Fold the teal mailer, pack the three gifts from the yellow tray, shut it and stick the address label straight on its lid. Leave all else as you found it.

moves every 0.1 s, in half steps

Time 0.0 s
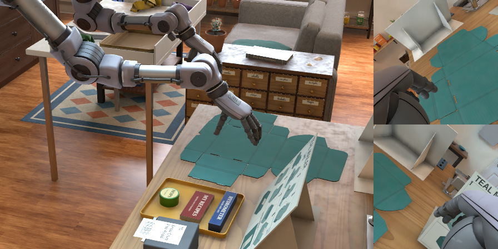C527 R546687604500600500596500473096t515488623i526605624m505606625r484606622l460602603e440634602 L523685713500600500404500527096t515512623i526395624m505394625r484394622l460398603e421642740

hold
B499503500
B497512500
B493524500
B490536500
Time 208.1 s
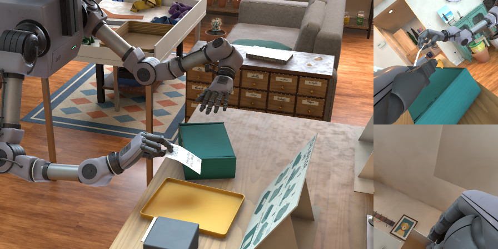C527 R498694595597521509521402502000t515540624i521552625m505551625r488543556l472540551e373719617 L532712688487594469530534589027t556396575i530360601m505349605r480355597l456381589e474695742

R532506583500490500500
R532508581500490500500
R532508581500490500500
R535508580500490500500
R535510580500488500500
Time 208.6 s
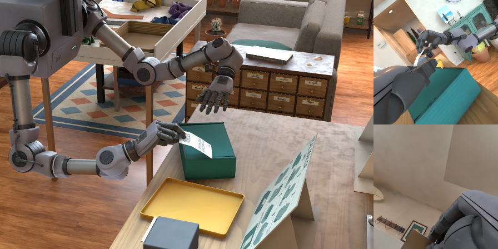C527 R506696618596520517520402504000t515540624i521552625m505551625r488543556l472540551e383727634 L532712688487594469530534589027t556396575i530360601m505349605r480355597l456381589e474695742

R533508579500488500500
R534510582502490501500
R534510582499490502500
R534510582499490502500
R528508567500490500500
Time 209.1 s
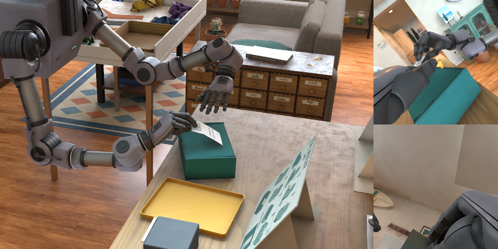C527 R515698640595520524520402505000t515540624i521552625m505551625r488543556l472540551e393729651 L532712688487594469530534589027t556396575i530360601m505349605r480355597l456381589e474695742

R515504535
hold
R501502498
hold
R502506501499500504500 L503502490500498500500
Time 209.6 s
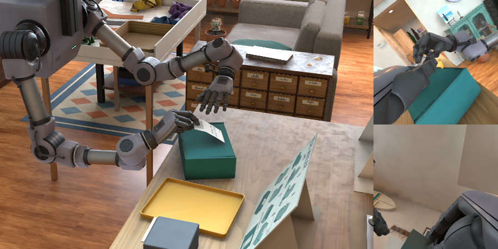C527 R516699642594521526520402506000t515540624i521552625m505551625r488543556l472540551e396729654 L532712687488594469530534589027t556396575i530360601m505349605r480355597l456381589e474695742

R497516500498500509500t501512495 L507508467
R494524498497500513500 L509512451500496500500
R494524498496500515500 L512512445500494500500
R496524499496500515500 L512512445
R497526500496500515500 L512512448498496499500
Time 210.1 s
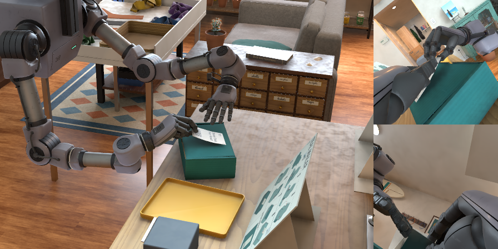C527 R515705642591533525532406509000t515540624i521551625m505550624r488543556l472540551e392729651 L535715674488594468526534590027t556396575i530360601m505349605r480355597l456381589e475689735

R497520500497498513500 L509518458498494499500
R497510500 L505528478
L499536494
L500538503
L500536503
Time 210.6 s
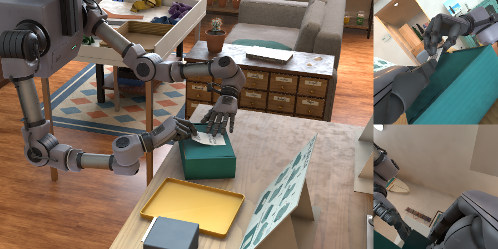C527 R515708642589538525536407510000t515540624i521551625m505550624r488543556l472540551e391729650 L536724669489594467524534591027t556396575i530360601m505349605r480355597l456381589e475687732

R500500500 L500530500500500497500
L500526500499500494500m500498497
L500528500i500499498m500499498
L500534500503500497500i500500499m500504503r500501502
L499538502504500495500i500504503m500501501r500501502
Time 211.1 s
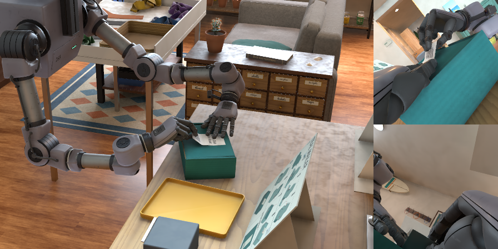C527 R515708642589538525536407510000t515540624i521551625m505550624r488543556l472540551e391729650 L537728669492592462527538588033t556396575i531354593m505344599r480353594l456381589e475688733

L496536502509498502500i499504504m500504504
L489532504517498514500i499505504m500505504
L489530504519498518500m500504503r501504505
Li499505504r501506507
L493524505516498503500i499504503m500507506r501508509
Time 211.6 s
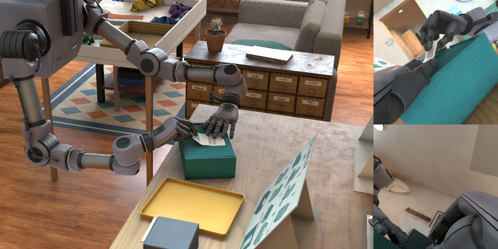C527 R515708642589537525536407510000t515540624i521551625m505550624r488543556l472540551e391729650 L536729669484591463524540588034t556396574i531353591m505342595r479350590l456380589e478683734

Lt499499500i499505505m500509509r501508510
Li499506506m500508509r501507509
Rt501507498i500496499m500497499 Li499506508r501508511
Rt500501500i500499500m500499500 Lt501500500i499507509m500508510r501509511
Rt500499500i500501500m500501500 Lt499500500m500509511r501511513
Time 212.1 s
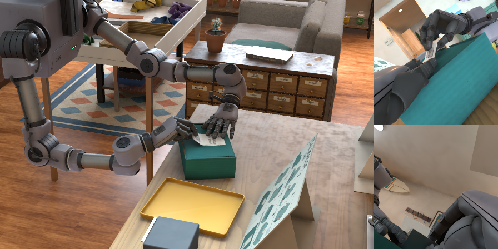C527 R515708642589537525536407510000t515538624i521552625m505550625r488543556l472540551e391729650 L536729669484592463524540589033t557396574i531354591m505343595r479350590l456380589e478684734

Li499507509m500510512r502514515
Rt500500499i500501500m500502500 Lt497499500i499507509m500510512r501513514
Rt500500499i500502500m500502500 Li499508510m500510512
Rt500496500i500505500m500505500 Lm500510512r501513514
Rt500492500i501509500m500510500r500498504l500498504 Lt502501500m500511513r502513514
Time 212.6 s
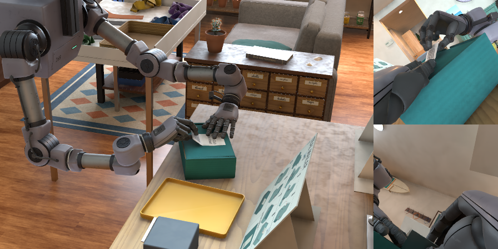C527 R515707642589537525536407510004t515535624i521555625m505554624r488543556l472540551e391729650 L536728669484591462524541588031t554395574i531354593m505344597r479352592l456380588e478684734

Rt500491500i501509500r500499505l500499504 Lt501501500i499508509m500512513r502513515
Rt499491500r500499505l500499504 Li499508510m500512513r502514515
Rt499493500m500503501r500499506l500499505 Li499509510m500511512r502515516
Li499509511r502517517
R494502501r500499504l500499504 Li499511512m500511512r502518518
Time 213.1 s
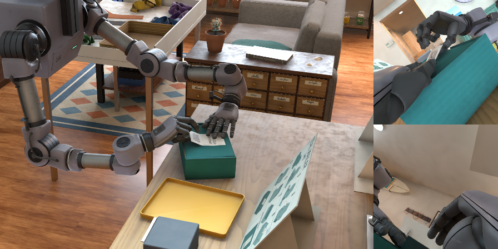C527 R515707642589537525536407510020t516528624i522563625m505563625r489540565l473538558e391729650 L536728669484591462524541588032t555396574i531355595m505345599r480353594l456380588e478684734

R492500501t499496501 Lm500512513r502518518
R487498500t499497501 Lm500512513r502519518
R483498499 Li499511511m500512513r502519518
R480498499t499501500 Lm500512513
R478496498t499503500 Li499510510m500512512
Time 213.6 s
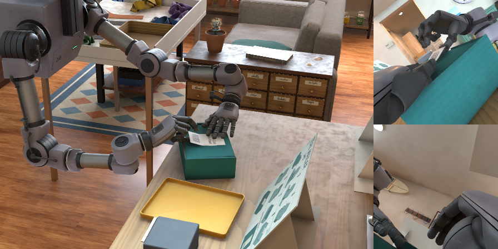C527 R514706642589537525536407510025t515523625i522563625m505563625r489540566l473538559e390729649 L537727668484591461525542587030t555396574i530357597m505346602r480354596l456380588e478684734

R476496498t499504499 Lm500510511r502519517
R473498498t499506499 Li499508508m500511511
R465498495t500507498 Li499508508
R456498487t500508498 Lr502519516l500501500
R444502477t501508498 Li499508508
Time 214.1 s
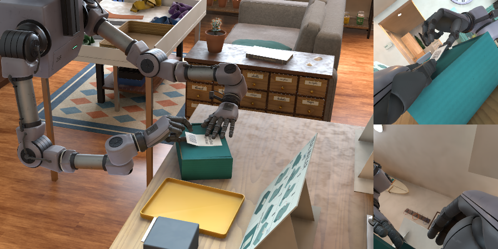C527 R508706640589537525536407510023t515525625i522563625m505563625r489540566l473538559e385730648 L536728668484591461527542587030t555396574i530357598m505346601r480355597l456381589e478684734

R434504470499502502500t500508498 Li499508508m500510510
R433516465499506504500 Ll499496495
R452542473499514507500t501500500 Lm500511510
R467560481499520507500 Li499508507m500512511r502520517
R475570487499522507500 Lm500513511
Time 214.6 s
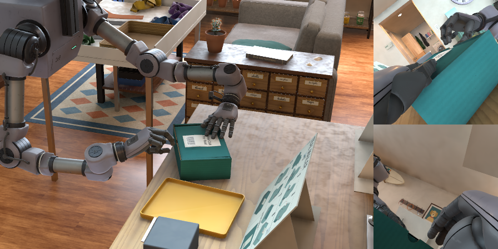C527 R495716632590541515541409506016t515531624i522563625m505563625r489540566l473538559e369729645 L536728668484591461526542587030t555396574i530357598m505346601r480355597l456381589e478684734

R481564492498520509500 Lm500513512
R490532500 Lm500513512r502520518
Li499509508m500512511
Lm500512512r502521518
R499502502 Li499509509
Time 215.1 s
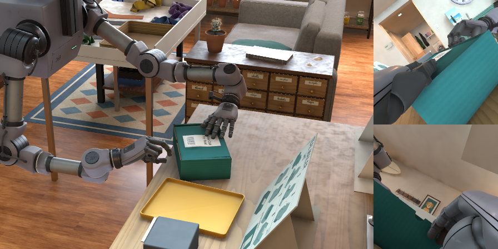C527 R493722630589544509544410505017t515531624i522563625m505563625r489540566l473538559e366729650 L536728668484591461526542587029t555396574i530358597m505346601r480355597l456380589e478684734

hold
Lm500513513
Lm500514513
Li499508508
R498502506 Lm500513513r502521518
R496502507 Lm500514513
Li499507508r502521518
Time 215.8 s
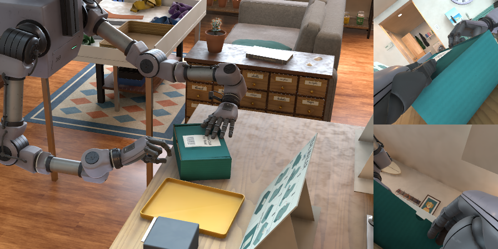C527 R493722631589544509544410505017t515531624i522563625m505563625r489540566l473538559e366729650 L536727668485591461526542587029t555396574i530358598m505346602r480355597l456380588e478684734

Lm500513513
Li499506507r502522518
R500500503 L497534513
R507500501 L491532511520492504500i499506506
R516502500500498500500 L484528507520492501500m500514513
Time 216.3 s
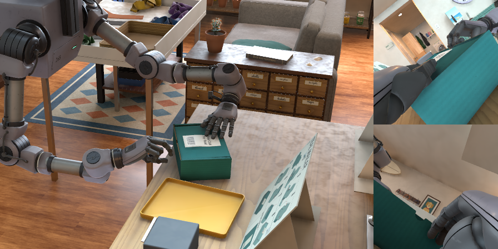C527 R495722630589544509543410505017t515531624i522563625m505563625r489540566l473538559e367729650 L535727668486591461525542587029t555396574i530358599m505347602r480356598l456380588e477686734

R518502500 L476526504518492500500
R517502498 L471524504517494498500
R507504501 L465526502517502498500m500511511
R499504502 L462528500517512501500m500510510
Ri500502501 L461528497516518500500i499503503m500509509
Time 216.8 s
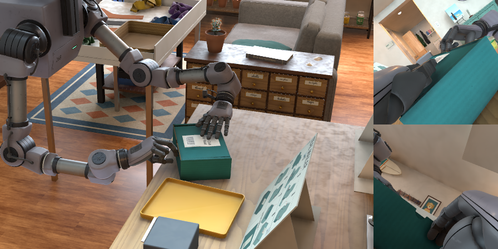C527 R499722630590544510543410505015t515531624i522561624m505562625r489540566l473538559e371730649 L531726667487591461526541588027t555396574i530360600m505350606r480359601l456380588e471693733

L460528495516522500500i500502502m500508508r502517513
R496504502i500503501 L458528494516522500500m500507506r502516512l500501501
L458528494517522498500i500501501m500506506r502515512l500498497
Ri500504501m500502500 L458526494515522497500m500506505
Rm500502501 L461526497515522497500i500501500m500508508r502513511
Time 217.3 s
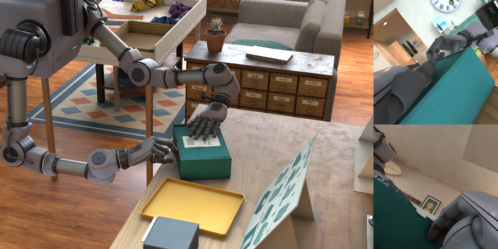C527 R498722630589544509543410505016t515531624i522562625m505563625r489540566l473538559e371730649 L524726664483592464540540582027t555396574i530360600m505349605r480359601l456380589e470692730

L470524499i500500499m500508508r501513511
Ri500504501 Li500499499m500507506r501512510
L485522503514506499500i500500501m500508507r501511510
Li500498499m500507506r501510509
Rt500498501i501507502m500503500 L485520503i500498498m500505505r501510509
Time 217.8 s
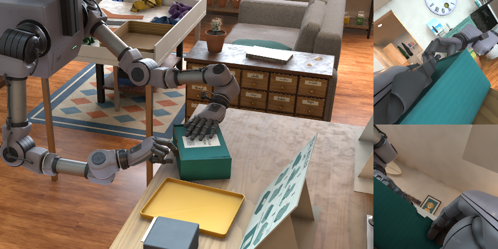C527 R498722630589544509543410505016t515531624i522562625m505563625r489540566l473538559e371730649 L523726664482592465542539582028t555396574i530358599m505349604r480358600l456380588e470691729

R490500497t500494501i501511502m500507500 L486496504m500505504r501509509
R481496492500498500500t500491501i502516501m500512500 L488468511513502497500r501508508
R476488483t500489500i502518499m500511500 L490452531510498498500r501507507
R476482475t500489500i501510499m500510500 L490446554506494499500m500497497r501500500
R477476471t500488499i501506499m500509500 L487450572504488501500m500495496r499494494
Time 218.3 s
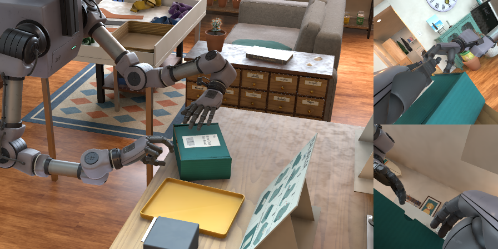C527 R493719625589544510543410505046t515518625i524582626m505577625r489540566l473538559e366728643 L520716673484594469539535585027t555396574i530357597m505352607r481365608l456380588e467696730

R477472468t500489500i500504500m500510500 L483454584503486500500m500495496r499492492
R475472464 L482460588502486501500m500496496r499493493
R475470461 L482458591502486501500r499495494
R476468463 L482458594502486501500m500498498
R477470465500502500500 L483460590500486503500r500498498
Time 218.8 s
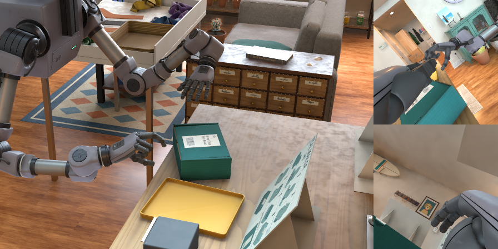C527 R486710615589544511544410505062t515508625i524585626m505586625r489540566l473538559e358722629 L516704698489594468527534590030t555396574i530357597m505347602r480356598l456380588e463708746

R485482480 L487474560500492503500r500499499
R495496493 Ll500501501
Ll500498497
hold
hold
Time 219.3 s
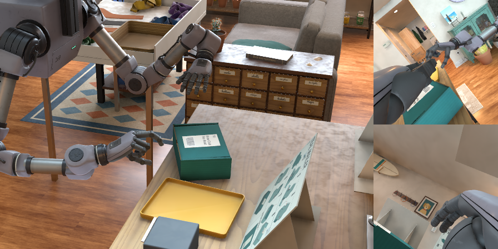C527 R485708613589544510544410505062t515508625i524585626m505586625r489540566l473538559e355720625 L515702702489594467524534591030t555396574i530357597m505346602r480356597l456380589e464710753

hold
L499500502
R501500498
R501500498
hold
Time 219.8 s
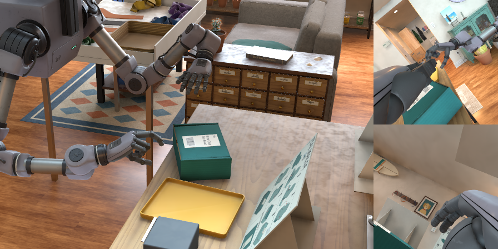C527 R485709613589544510544410505062t515508625i524585626m505586625r489540566l473538559e356720625 L514702703489594468524534591030t555396574i530357597m505346602r480356597l456380588e464710754

hold
hold
hold
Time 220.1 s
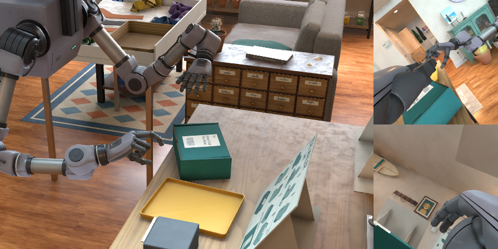C527 R485709613589544510544410505062t515508625i524585626m505586625r489540566l473538559e356720625 L514702703489594468524534591030t555396574i530357597m505346602r480356597l456380588e464710754

hold
hold
hold
hold
hold
hold
hold
hold
hold
Ll500501501
Ll500498497
done
